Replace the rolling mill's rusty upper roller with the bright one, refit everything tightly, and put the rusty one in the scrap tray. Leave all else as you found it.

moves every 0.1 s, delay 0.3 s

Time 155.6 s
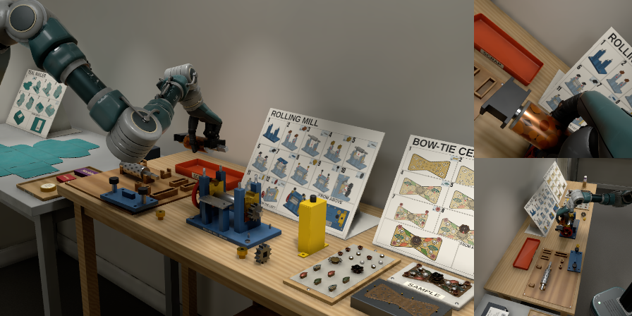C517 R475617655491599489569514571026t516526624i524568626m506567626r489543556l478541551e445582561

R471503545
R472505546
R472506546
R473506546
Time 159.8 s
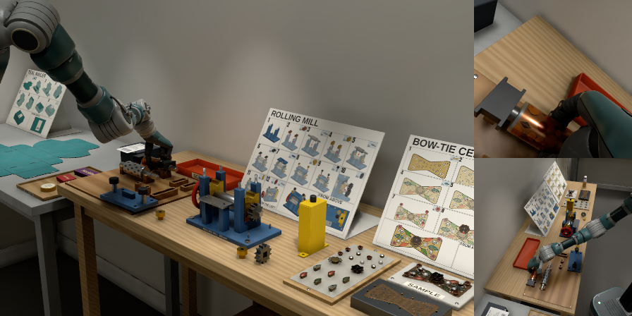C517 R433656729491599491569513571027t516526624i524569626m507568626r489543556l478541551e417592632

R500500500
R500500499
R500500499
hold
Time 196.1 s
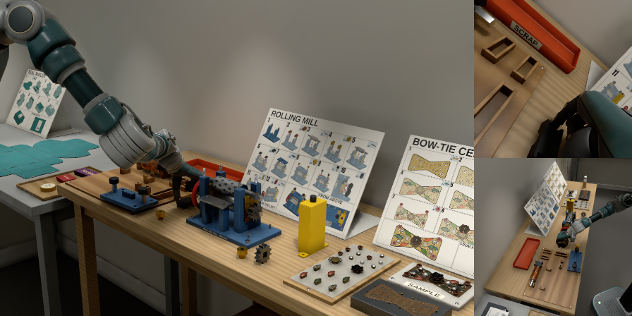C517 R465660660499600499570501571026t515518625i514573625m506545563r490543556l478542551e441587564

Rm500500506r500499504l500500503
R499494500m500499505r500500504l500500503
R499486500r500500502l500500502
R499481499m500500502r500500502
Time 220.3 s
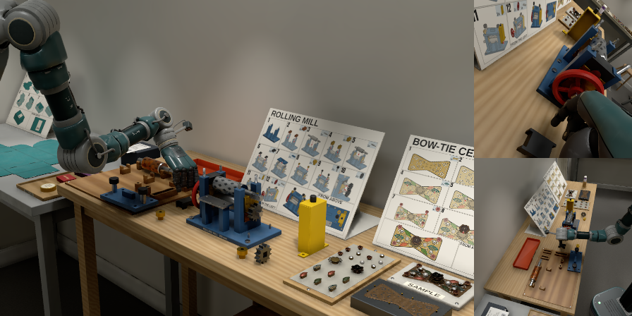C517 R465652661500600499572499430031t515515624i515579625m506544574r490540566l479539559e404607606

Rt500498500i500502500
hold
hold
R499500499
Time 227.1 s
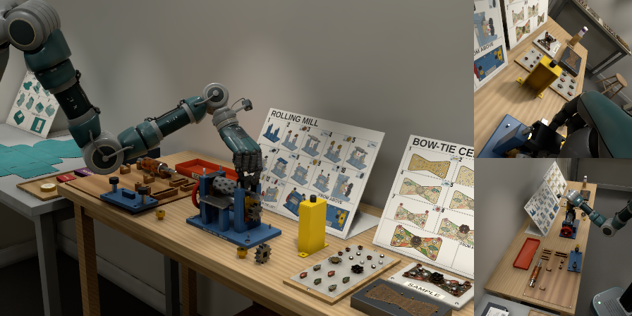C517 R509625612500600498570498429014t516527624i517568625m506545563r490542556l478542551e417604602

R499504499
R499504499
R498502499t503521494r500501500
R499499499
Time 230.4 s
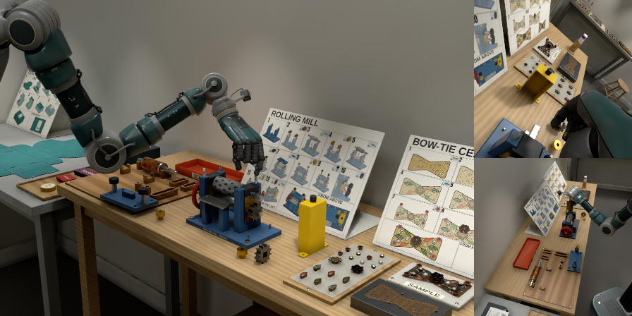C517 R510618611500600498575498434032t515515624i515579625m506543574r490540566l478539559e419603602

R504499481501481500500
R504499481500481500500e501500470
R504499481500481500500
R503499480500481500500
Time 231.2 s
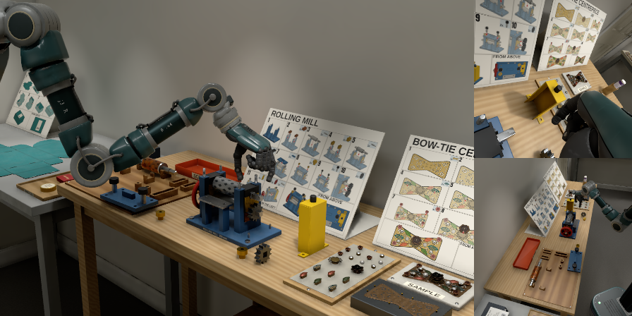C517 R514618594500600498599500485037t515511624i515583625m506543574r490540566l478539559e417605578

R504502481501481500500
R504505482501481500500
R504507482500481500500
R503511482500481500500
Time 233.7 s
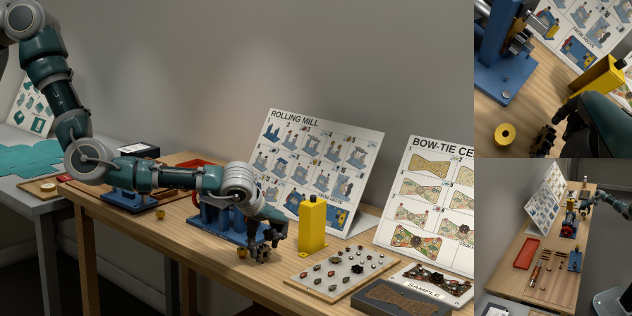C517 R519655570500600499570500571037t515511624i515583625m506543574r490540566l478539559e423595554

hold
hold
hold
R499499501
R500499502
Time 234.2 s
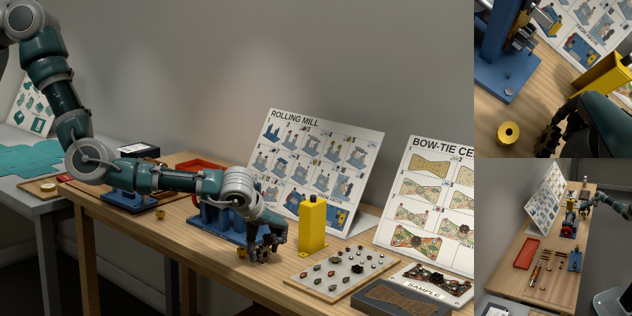C517 R519657570500600499570500571037t515511624i515583625m506543574r490540566l478539559e423596555

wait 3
Rt500507500i500495500
hold
Ri500495500
Rt500499500i500495500
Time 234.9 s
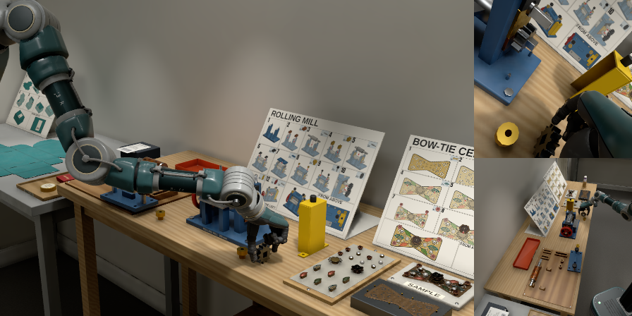C517 R519657570500600499570500571037t515511624i515583625m506543574r490540566l478539559e423596555

Ri500495500
Ri500496500
Rt500501500i500499500
Rt500507500i500496500m500500499r500500499l500500499
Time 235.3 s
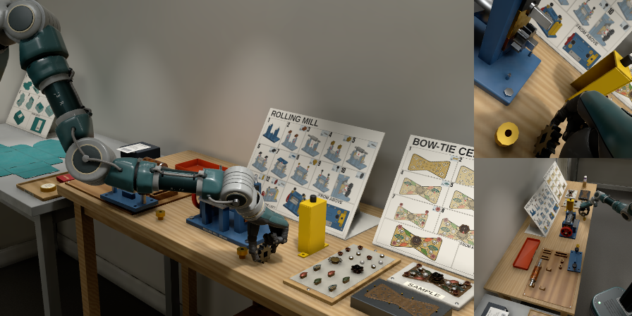C517 R519657570500600499570500571028t515517624i515576625m506543574r490540566l478539559e423596555

Rt501508499i501495499m500500497r500500497l501500498
Rt501508499i501493499l501500497
Rt501508499i501492499m500500497r500500497
Rt500509499i500491499m500500497r500500497l500500497
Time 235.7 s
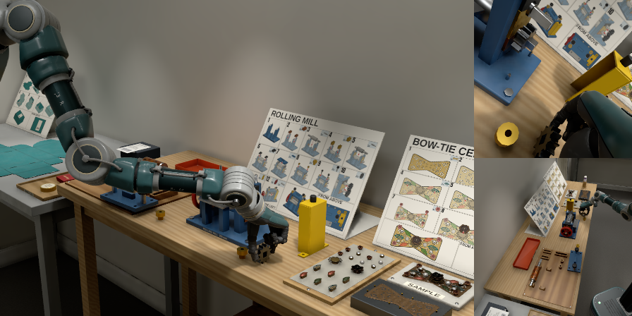C517 R519657570500600499570500571027t515516624i515574625m506543574r490540566l478539559e423596555

Rt500510499i500490499m500500497r500500497
Rt500512498i501489498m500500497r500500497l501501498
Rm500500497r500500497l501501498
R499495501
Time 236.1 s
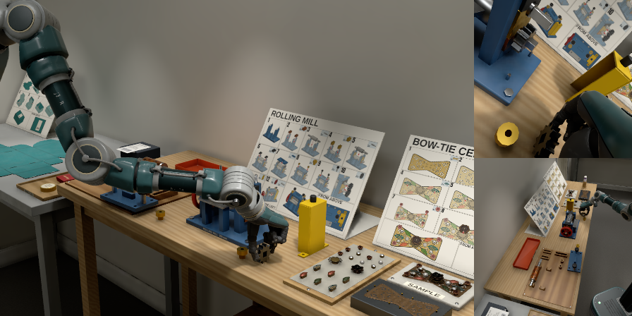C517 R519657570500600499570500571025t515518624i515572625m506543570r490540562l479539556e423596555

R498486501i501490498m500500497r500501498l500501498
R497476504501500499500
R495469508502500498500e494502499
R491467515503500497500m500501499r499501499l500501499
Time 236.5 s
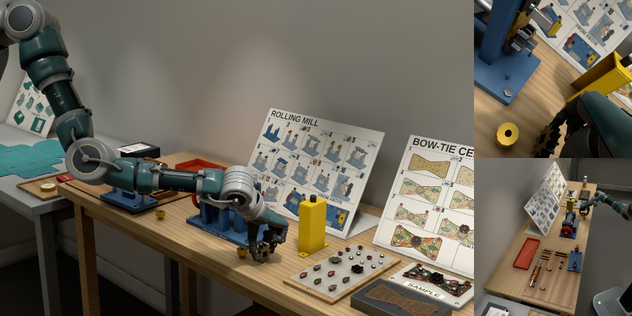C517 R519657570500600499570500571024t515518624i515572625m506544566r490540559l479540553e423596555

R488468523504500496500
R489472528504500496500
R493478530504500496500m500501499r500501499
R499484530503500497500
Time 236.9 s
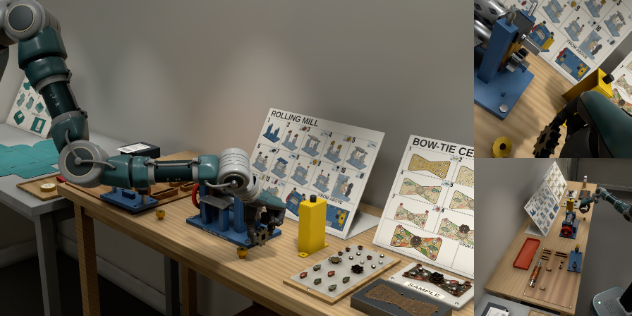C517 R517645574503600502570496571024t515519624i515572625m506544564r490541557l479541552e419597553

R505490530502500498500
R509494528
R510498526501500500500
R510499523
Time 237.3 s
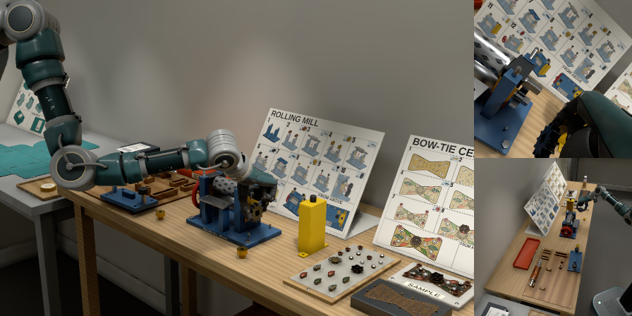C517 R515636586509599507570489570025t515519624i515572625m506545562r490542556l478542551e415600556

R509499521
R506498516
R502499508
hold
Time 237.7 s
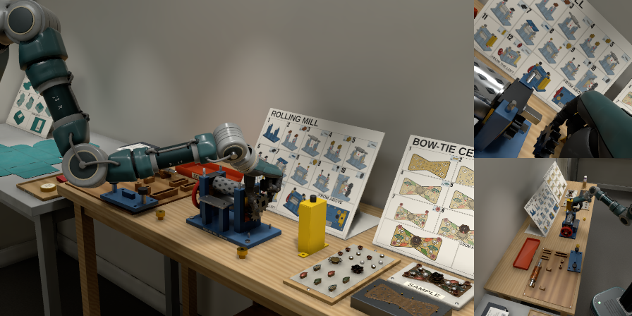C517 R519635597509599509570488570025t515519624i515572625m506545562r490542556l479542551e419600561

hold
R499498500
R500499501497500503500
R500500503493500508500
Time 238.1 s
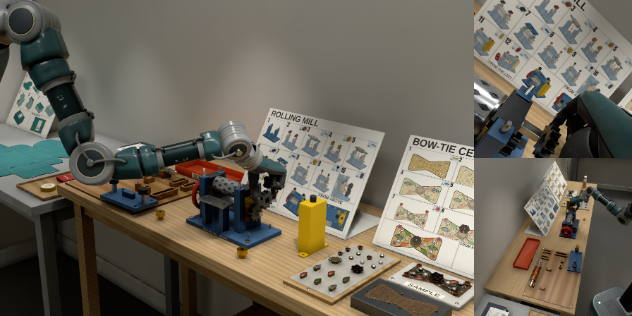C517 R521635601509599508570488570025t515519624i515572625m506545562r490542556l479542551e422600563

R501500505490501511500
R501500505488502512500
R501499504491501510500
R500499502495500505500
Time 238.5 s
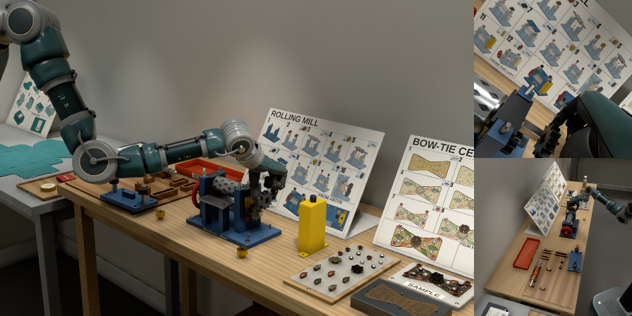C517 R521635601504600504570495571025t515519624i515572625m506545562r490542556l479542551e425598563

R498499500499500501500
hold
hold
hold
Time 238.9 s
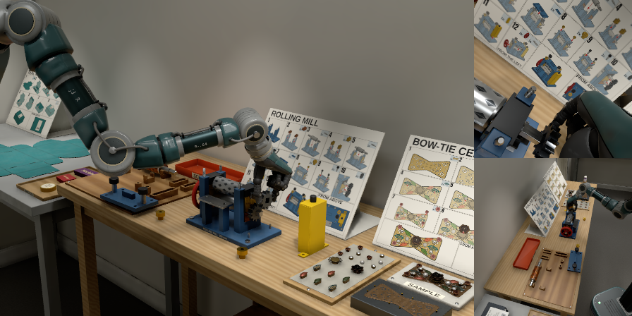C517 R522635602490599491571513569025t515519624i515572625m506545562r490542556l479542551e432594565

hold
hold
R498498502
Re501501505
R497499502
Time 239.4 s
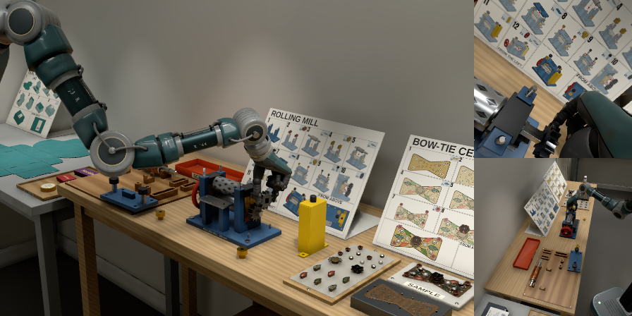C517 R521635602490599491571513569025t515519624i515572625m506545562r490542556l479542551e432594565

R497500502
R497500502
R497499502
R496499503
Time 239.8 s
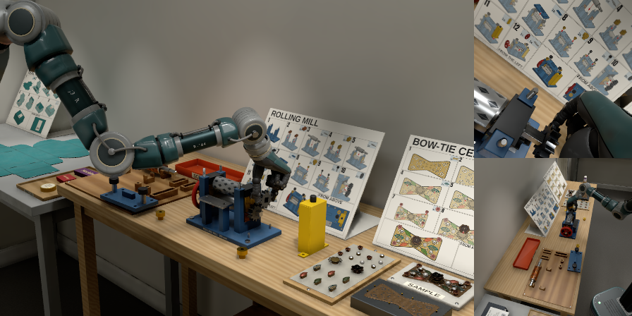C517 R521635603491599491571513569025t515519624i515572625m506545562r490542556l479542551e432595566

R495499504
R495499504
R500499500
hold
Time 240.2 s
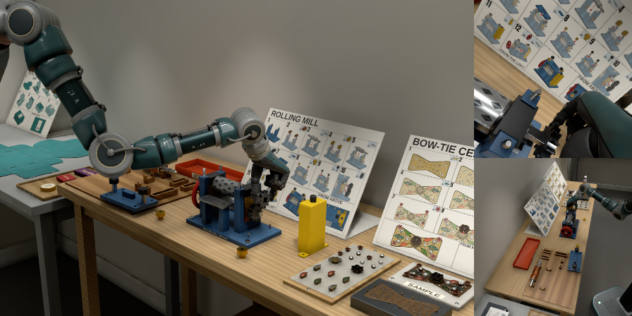C517 R520635603491599491571513569025t513519624i515572625m506545562r490542556l479542551e431595566

hold
hold
hold
hold
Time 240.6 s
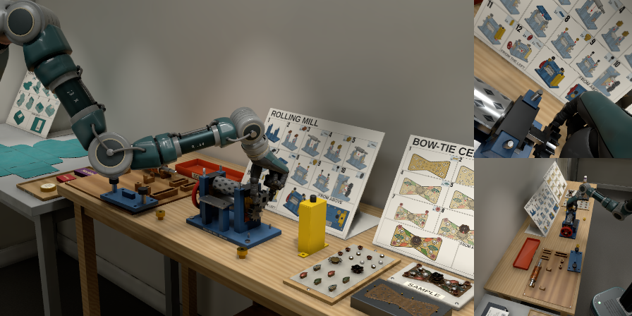C517 R520635604490599492571513569025t514518624i515571625m506545562r490542556l479542551e431595566

R502499499
R504499497
R504499496
R503499495t502512499
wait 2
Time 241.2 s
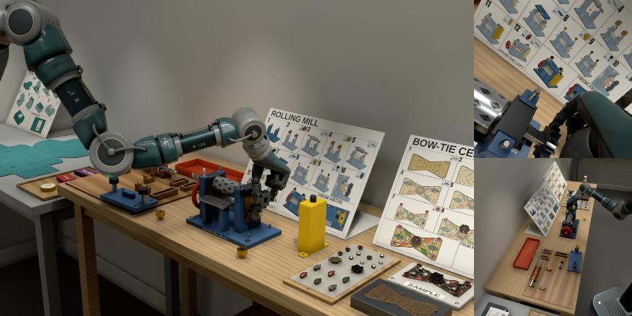C517 R521635603491599492571513569025t514518624i515571625m506545562r490542556l479542551e432595566

hold
hold
hold
R499499499
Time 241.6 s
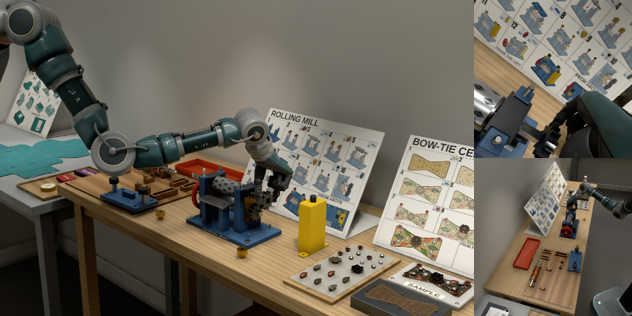C517 R522635602491599492571513569025t515519625i515572625m506545562r490542556l479542551e433594566

hold
hold
R498499500
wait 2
R498498502
R497498503499499500500
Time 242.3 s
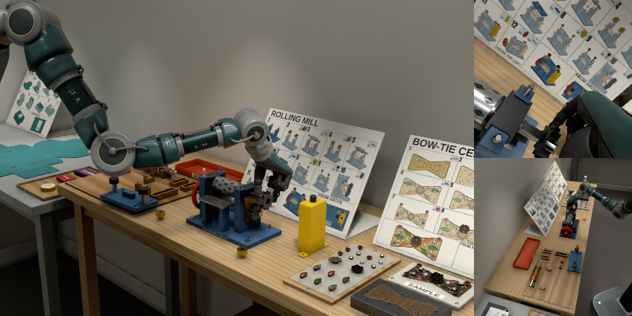C517 R522635601491599492571513569025t515519625i515572625m506545562r490542556l479542551e432594566

hold
R498499501
hold
hold
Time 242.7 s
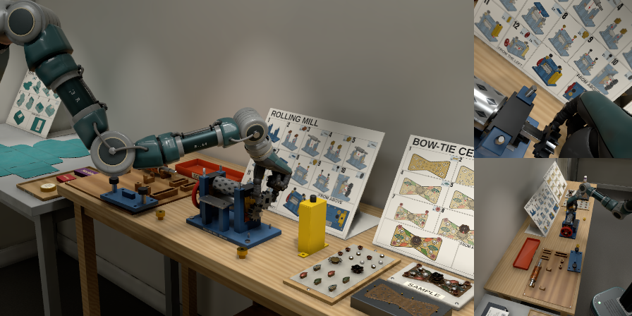C517 R521635602490599491571513570025t515519625i515572625m506545562r490542556l479542551e432594566

hold
R498499501
R497499502t500511498
R497499502
R497498502
R497499502
R497499502
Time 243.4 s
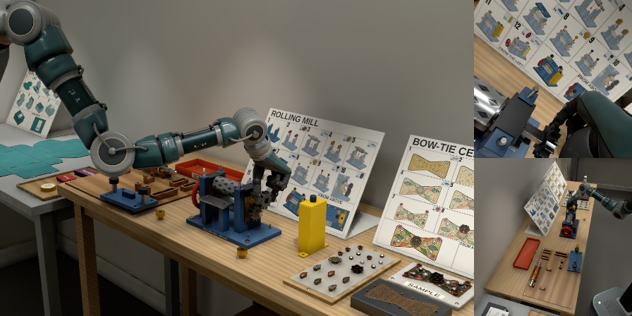C517 R521635603491599491570513570025t515519625i515572625m506545562r490542556l479542551e432595566

R497499503
R496499504
R495499504
R500499500
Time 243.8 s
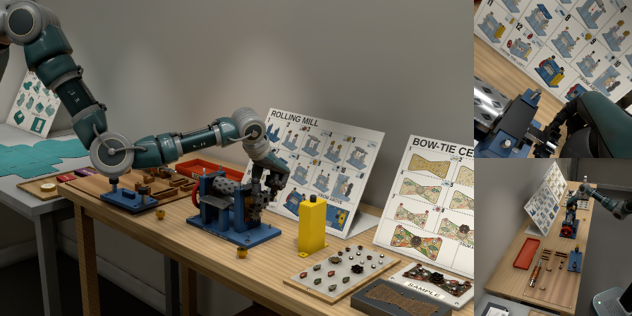C517 R520635603491599490570513570025t514519624i515572625m506545562r490542556l479542551e432595566

hold
R501499499
hold
hold
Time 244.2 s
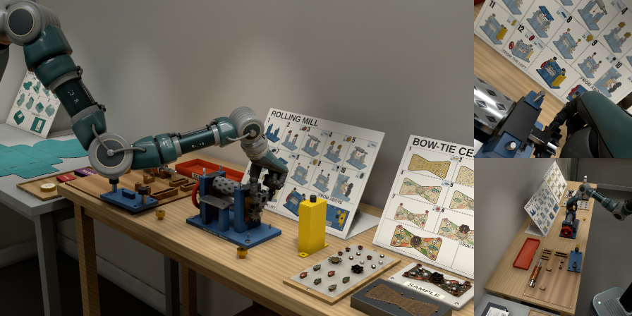C517 R520635604490599491570513570025t514518624i515571625m506545562r490542556l479542551e431595566

hold
R501499499
R503499497
R504499495
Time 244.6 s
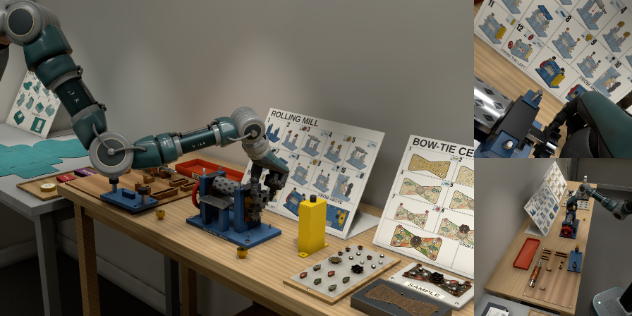C517 R520635604490599491570513570025t514518624i515571625m506545562r490542556l479542551e431595566

R504499495
hold
R499499499
hold
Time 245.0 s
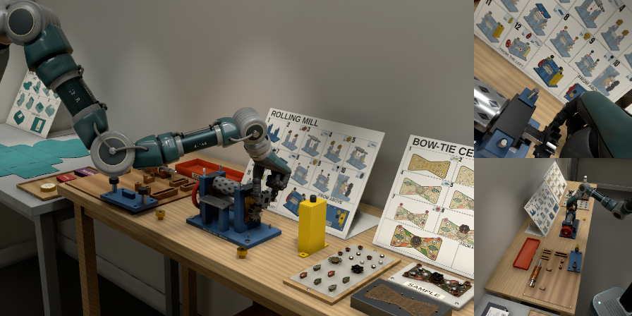C517 R521635603490599491570513570025t514518624i515571625m506545562r490542556l479542551e432594566

hold
hold
R497499501500502499500
R495499502500503499500
hold
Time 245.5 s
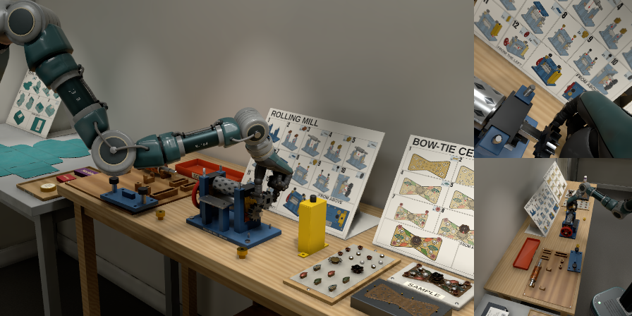C517 R522635602491599491571513570025t514518624i515571625m506545562r490542556l479542551e433594565

hold
hold
Rt502512498
R498499500
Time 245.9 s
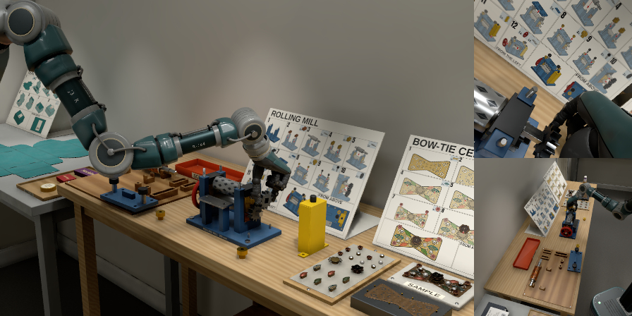C517 R521635602491599491572513568025t514518624i515571625m506545562r490542556l479542551e431595566

R497499501
R497499502
R497499502
R497499502
R497499502
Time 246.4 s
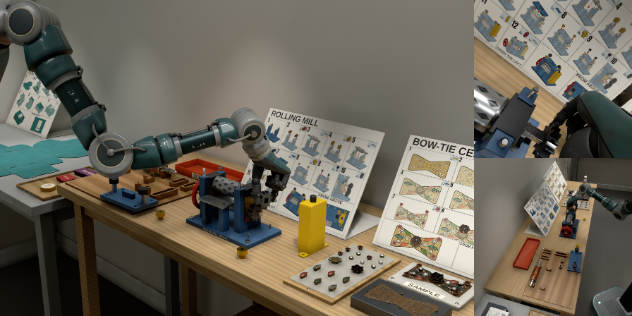C517 R521635602491599491572513568025t515519624i515572625m506545562r490542556l479542551e431595566

R497499502
R496499503
R495499504
R499499500
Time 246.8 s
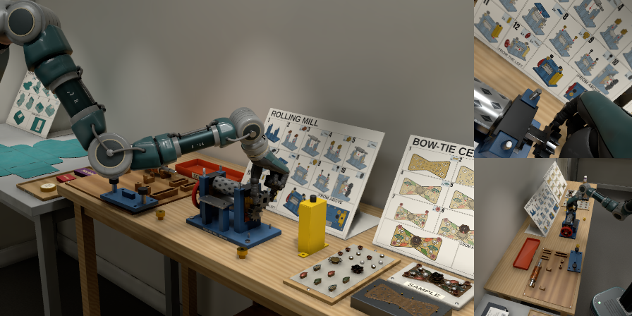C517 R520635603491599491572513568025t515519624i515572625m506545562r490542556l479542551e431595566

hold
hold
hold
hold
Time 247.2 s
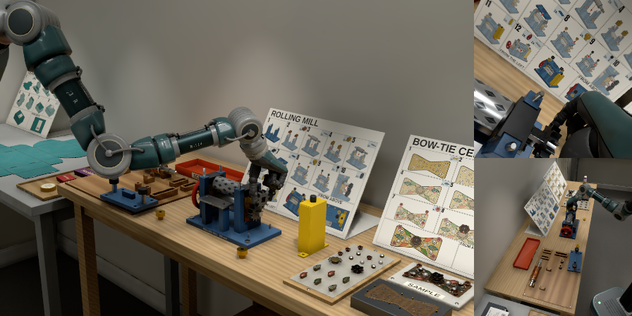C517 R520635604491599491572513568025t515518624i515572625m506545562r490542556l479542551e430596566

hold
R501499499
R503499497
R504499496
R503499496
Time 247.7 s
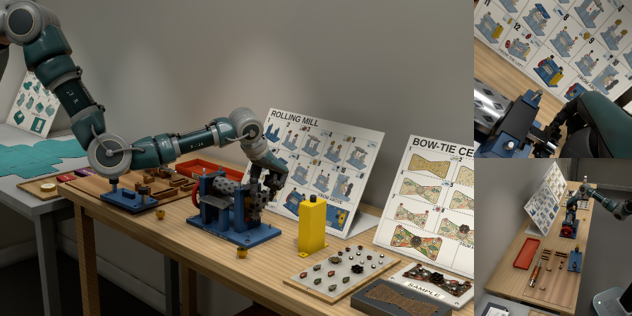C517 R520635603491599491572513568025t515518624i515572625m506545562r490542556l479542551e430596566

R501499497
hold
hold
hold
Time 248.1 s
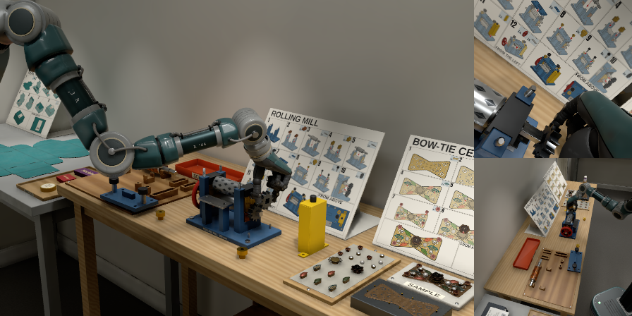C517 R522635602491599491572513568025t515519624i515572625m506545562r490542556l479542551e432595565

R498498502498499498500
R498498504498498497500t500511498
R498499503498498498500
R498499501
hold
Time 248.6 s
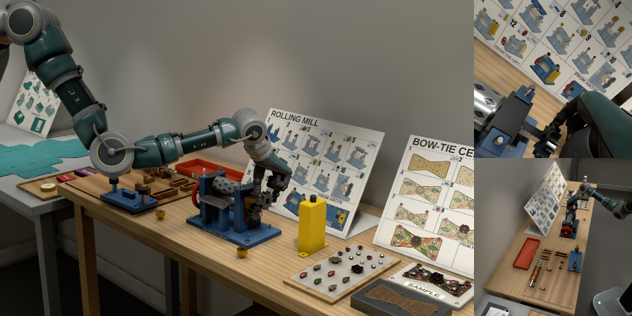C517 R522635602492599490572513568025t515519624i515572625m506545562r490542556l479542551e432595565

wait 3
R498499501
R497499502
R497499502
R497499502
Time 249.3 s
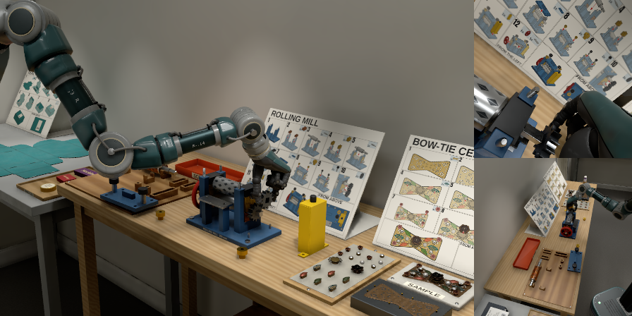C517 R522635602494599488571513569025t515519624i515572625m506545562r490542556l479542551e431595565

R497499502
R497499502
R496499503
R495499504
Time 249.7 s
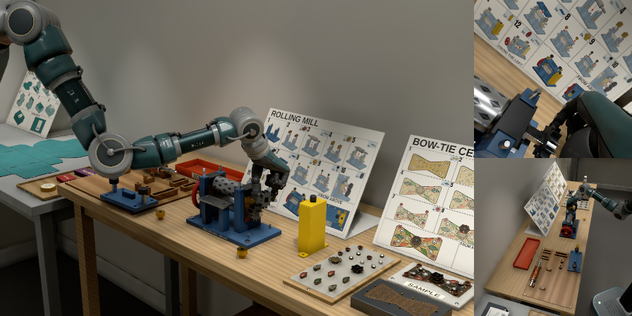C517 R521635603494599488571513569025t515519624i515572625m506545562r490542556l479542551e431595565

R495499504
R500499500
hold
hold
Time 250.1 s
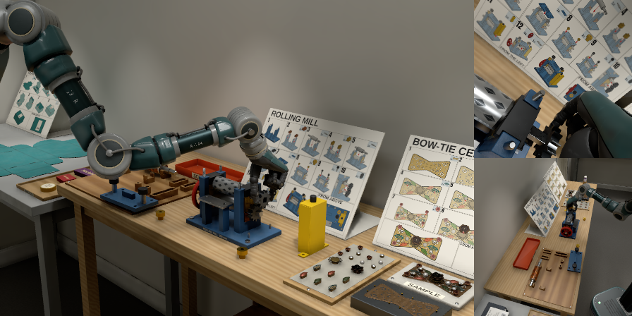C517 R520635604494599488571513569025t513518624i515571625m506545562r490542556l479542551e430596565

R500499500
hold
hold
R502499499
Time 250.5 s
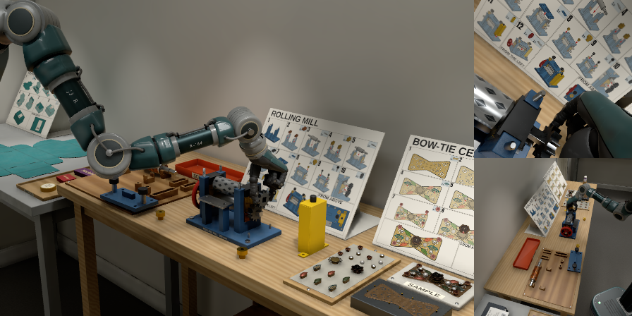C517 R520635604494599488571513569025t514518624i515571625m506545562r490542556l479542551e430596565

R504499497
R504499495
R503499495
hold
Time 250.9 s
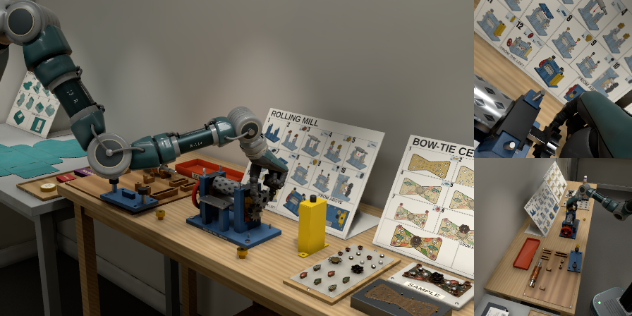C517 R520635604494599488571513569025t514518624i515571625m506545562r490542556l479542551e431595565

hold
hold
R497499500500501500500
R495499501500502500500
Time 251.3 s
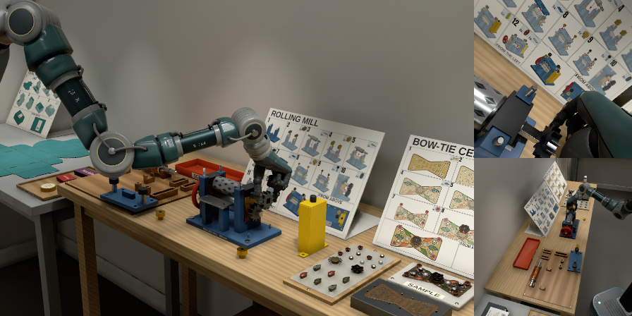C517 R522635602494599488571513569025t514518624i515571625m506545562r490542556l479542551e432595565

hold
hold
R498499500
hold
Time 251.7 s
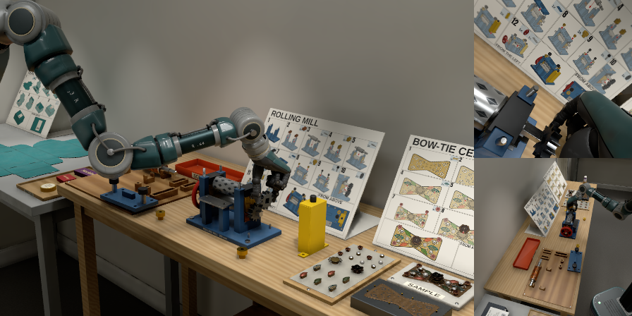C517 R521635602494599488572513568025t514518624i515571625m506545562r490542556l479542551e431595565

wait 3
R498499501
R497499502
R497499502
R497499502
R497499502
